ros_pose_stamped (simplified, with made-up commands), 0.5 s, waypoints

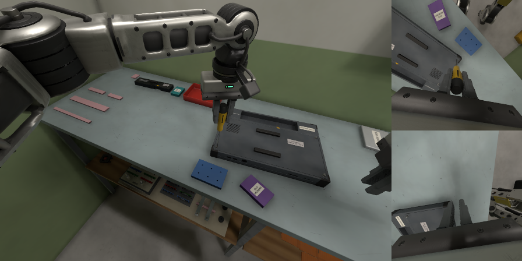R 270 -400 962, 0 0 -100, -95 31 0, 13. L 440 -80 1018, -1 0 -100, -5 100 0, 21. Base. Camera 120 -2 1307, 69 -2 -72, -3 -100 0
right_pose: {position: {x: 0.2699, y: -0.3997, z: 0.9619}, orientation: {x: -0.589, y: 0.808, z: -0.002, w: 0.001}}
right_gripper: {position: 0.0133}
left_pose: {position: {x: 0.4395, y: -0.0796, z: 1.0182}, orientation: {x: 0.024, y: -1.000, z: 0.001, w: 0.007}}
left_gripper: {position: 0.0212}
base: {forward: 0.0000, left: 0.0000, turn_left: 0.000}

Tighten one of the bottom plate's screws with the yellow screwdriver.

right_pose: {position: {x: 0.2710, y: -0.3996, z: 0.9622}, orientation: {x: -0.587, y: 0.809, z: 0.001, w: 0.000}}
left_pose: {position: {x: 0.4400, y: -0.0775, z: 1.0181}, orientation: {x: -0.451, y: -0.893, z: -0.001, w: 0.008}}
left_gripper: {position: 0.0000}
